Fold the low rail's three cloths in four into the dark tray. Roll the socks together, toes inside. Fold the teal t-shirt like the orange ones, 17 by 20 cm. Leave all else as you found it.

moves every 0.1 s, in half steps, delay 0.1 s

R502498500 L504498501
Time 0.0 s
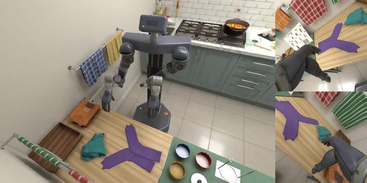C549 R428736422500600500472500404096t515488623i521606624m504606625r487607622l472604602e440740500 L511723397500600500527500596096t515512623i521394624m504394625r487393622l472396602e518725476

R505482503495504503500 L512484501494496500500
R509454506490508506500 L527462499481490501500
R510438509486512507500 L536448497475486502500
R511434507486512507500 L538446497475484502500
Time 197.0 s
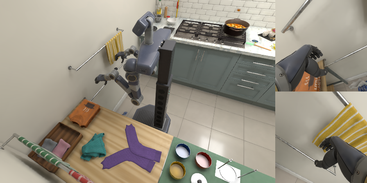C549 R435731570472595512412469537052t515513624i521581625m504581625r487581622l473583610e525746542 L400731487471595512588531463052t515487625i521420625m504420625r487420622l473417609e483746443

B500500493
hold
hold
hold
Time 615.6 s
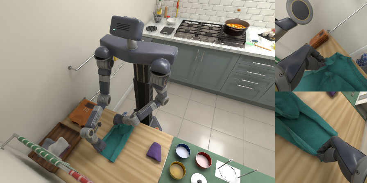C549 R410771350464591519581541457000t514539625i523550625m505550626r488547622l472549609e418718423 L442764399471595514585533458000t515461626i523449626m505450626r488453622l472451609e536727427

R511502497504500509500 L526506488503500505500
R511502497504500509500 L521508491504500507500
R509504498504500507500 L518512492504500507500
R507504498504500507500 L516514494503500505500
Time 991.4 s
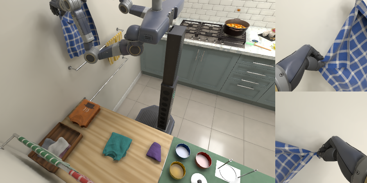C549 R398548556440579512422439515000t512548623i521545624m502553628r487547622l472549609e470595567 L369579495451578539561563451000t514461625i522448626m503450626r487454622l472451610e416630449

R486502513501504504500 L486502513501498502500
R489504510501502504500 L491504510501498504500
R491504510501502504500 L494504509503498503500
R493504511501502504500 L494504509501498502500
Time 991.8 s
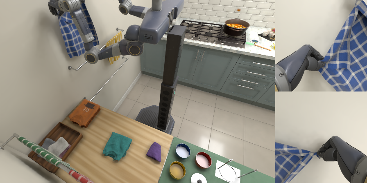C549 R394549559438577514425436517000t512548623i521545624m502553628r487547622l472549609e470597568 L365579498449576540560565453000t514461625i522448626m503450626r487454622l472451610e417632450

R491504510501502504500 L494504509501496502500
R491506510501502502500 L494504509
R491506510501504502500 L494504509501498502500
R491504510501504504500 L494504509
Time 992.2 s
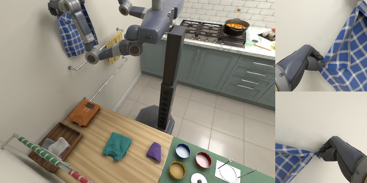C549 R391551561436575516427434518000t512548623i521545624m502553628r487547622l472549609e469599568 L363581500447575540560566455000t514461625i522448626m503450626r487454622l472451610e417633451

R494506507 L497506505
R497508503 L497508503
R499510504 L497508503
R499510504 L499510504
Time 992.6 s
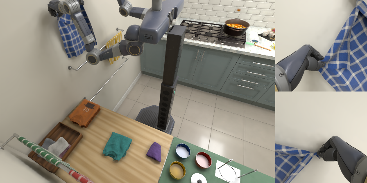C549 R388552563435574517428433518000t512548623i521545624m502553628r487547622l472549609e469601569 L361582501446575540560567456000t514461625i522448626m503450626r487454622l472451610e418635452

R499510504 L500510502
R497510503e500504506 L500510502
R497510503 L497508503
R499508504 L497508503
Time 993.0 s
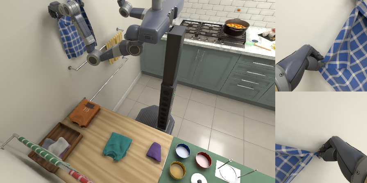C549 R387555563435574517428433518000t512548623i521545624m502553628r487547622l472549609e469603570 L360585501446574540560567456000t514461625i522448626m503450626r487454622l472451610e418637452

R501504502
hold
L504498499
hold
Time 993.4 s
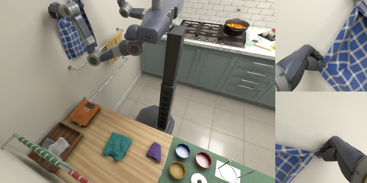C549 R386556564435574517428433518000t512548623i521545624m502553628r487547622l472549609e469604570 L359586502446575540560567456000t514461625i522448626m503450626r487454622l472451610e419638452

hold
hold
L506498501
R506498501
hold
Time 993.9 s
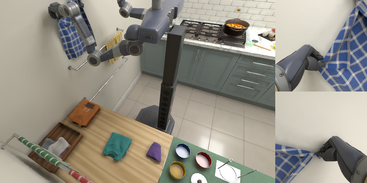C549 R386556564435574517428433518000t512548623i521545624m502553628r487547622l472549609e469604570 L359586502446574540560567456000t514461625i522448626m503450626r487454622l472451610e419638452

hold
hold
hold
hold
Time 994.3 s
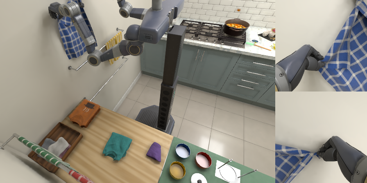C549 R387556564435574517428433518000t512548623i521545624m502553628r487547622l472549609e469604570 L359586502446575540560567456000t514461625i522448626m503450626r487454622l472451610e419638452

hold
hold
hold
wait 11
R504508501 L504506499
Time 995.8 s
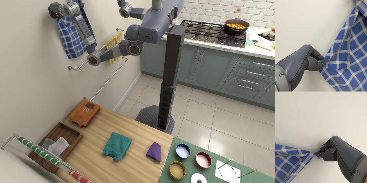C549 R387556564435574517428433518000t512548623i521545624m502553628r487547622l472549609e469604570 L359586502446575540560567456000t514461625i522448626m503450626r487454622l472451610e419638452

R506516501 L504516501
R506520501 L504520501
R506520501 L506520501
R503520503 L506518501
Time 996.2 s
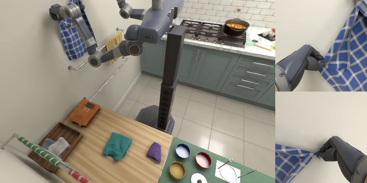C549 R387559564435574517428433518000t512548623i521545624m502553628r487547622l472549609e469607571 L359589502446575540560567456000t514461625i522448626m503450626r487454622l472451610e420641452

R504518501 L504518501
R506520501 L504518501
R506520501 L504520501
R504520501 L504520501
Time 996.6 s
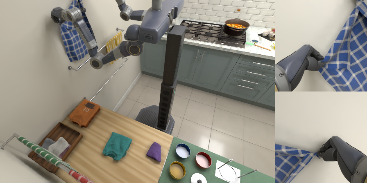C549 R387564564435574517428433518000t512548623i521545624m502553628r487547622l472549609e470612572 L360594502446574540560567456000t514461625i522448626m503450626r487454622l472451610e422645452

R504518501 L504520501
R506518501 L504518501
R506518501 L506518501
R504520501 L506518501
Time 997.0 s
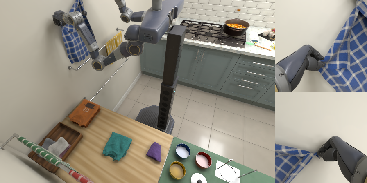C549 R387568565435574517428433518000t512548623i521545624m502553628r487547622l472549609e470616573 L360598503446574540560567456000t514461625i522448626m503450626r487454622l472451610e424649451

R503520503 L504520501
R506520501 L503520503
R506520501 L504518501
R504518501 L504518501
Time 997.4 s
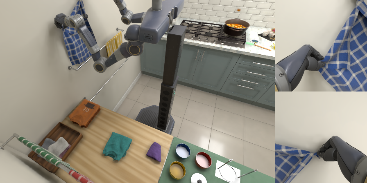C549 R387573565435574517428433518000t512548623i521545624m502553628r487547622l472549609e471621574 L360603503446574540560567456000t514461625i522448626m503450626r487454622l472451610e426653451

R504518501 L504518501
R504518501 L504520501
R504520501 L504520501
R506520501 L504520501
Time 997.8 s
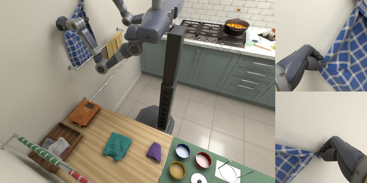C549 R387578565435574517428433518000t512548623i521545624m502553628r487547622l472549609e471625574 L360608503446574540560567456000t514461625i522448626m503450626r487454622l472451610e428657451

R506520501 L504518501
R504518501 L504518501
R504520501 L504518501
R506520501 L504520501
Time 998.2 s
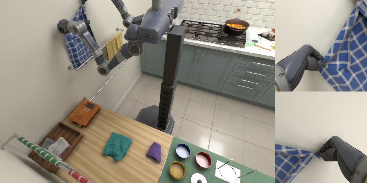C549 R387582565435574517428433518000t512548623i521545624m502553628r487547622l472549609e472629574 L360612504446574540560567456000t514461625i522448626m503450626r487454622l472451610e431660450

R506518501e508514508 L504518501
R503518503 L506518501
R504518501 L506518501
L504510501
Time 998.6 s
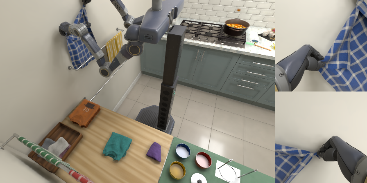C549 R387587566435574517428433518000t512548623i521545624m502553628r487547622l472549609e474633576 L360617504446574540560567456000t514461625i522448626m503450626r487454622l472451610e433664450

R504502501
hold
hold
hold
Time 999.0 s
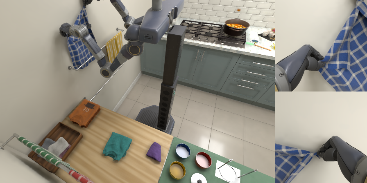C549 R388589566435574517428433518000t512548623i521545624m502553628r487547622l472549609e475634576 L360618504446574540560567456000t514461625i522448626m503450626r487454622l472451610e434665450

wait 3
R507510498 L507512498
R511524497 L512524495
R511530497 L514530493
R512528495 L516528494
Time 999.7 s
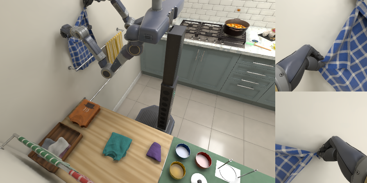C549 R388592566435574517428433518000t512548623i521545624m502553628r487547622l472549609e475637576 L361621503446575540560567456000t514461625i522448626m503450626r487454622l472451610e436667450

R512528495 L514528495
R511528497498498500500 L514528495
R511526497 L514530495
R511528497500500500500 L514528495
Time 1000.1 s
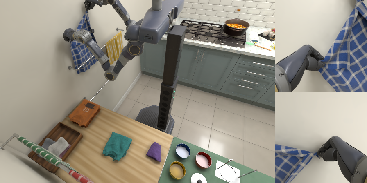C549 R390598565435574516428433518000t512548623i521545624m502553628r487547622l472549609e478643575 L364628502446574540560567456000t514461625i522448626m503450626r487454622l472451610e442672448

R512528495 L514528493
R512528495 L512528493
R511528497 L512528493
R511528497 L514528495500498500500
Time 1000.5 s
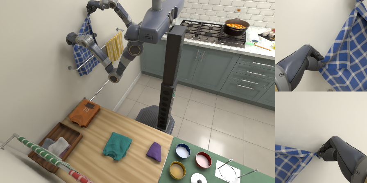C549 R392605564435574516428433518000t512548623i521545624m502553628r487547622l472549609e481649575 L366635501446574540560567456000t514461625i522448626m503450626r487454622l472451610e448677447

R514526495 L514528495
R517524492 L512526493
R517526492 L510524492
R515526489 L512524493
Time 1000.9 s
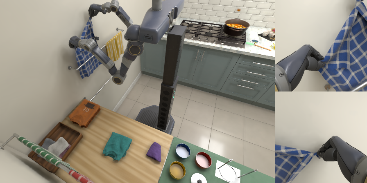C549 R394611563435574516428433518000t512548623i521545624m502553628r487547622l472549609e484655574 L368641500446574539560567456000t514461625i522448626m503450626r487454622l472451610e454681446

R515524489 L512526493
R517524490 L512526493
R517526490 L512526493
R517526492e518520501 L510524492
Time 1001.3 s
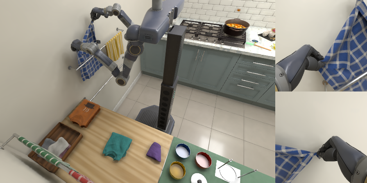C549 R397617560435574516428433518000t512548623i521545624m502553628r487547622l472549609e488660572 L370647498446574539560567456000t514461625i522448626m503450626r487454622l472451610e461684445

R517524492 L510526492
R517524492 L512524493
R526518486 L515516491
R536514480 L518510488
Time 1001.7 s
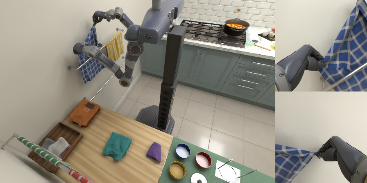C549 R400623559435574516428433518000t512548623i521545624m502553628r487547622l472549609e492665572 L372653497446574539560567456000t514461625i522448626m503450626r487454622l472451610e467686444

R539512477 L518506486
R539510477 L518506488
R539510477 L517506490
R538510479 L517508490
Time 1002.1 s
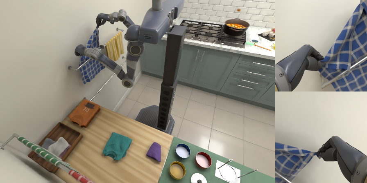C549 R408626554435574516428433518000t512548623i521545624m502553628r487547622l472549609e496669569 L375655494446574539560567456000t514461625i522448626m503450626r487454622l472451610e471687444

R538510479 L518506488
R538510479 L519506488
R540510479 L519506488
R541512477 L518508488
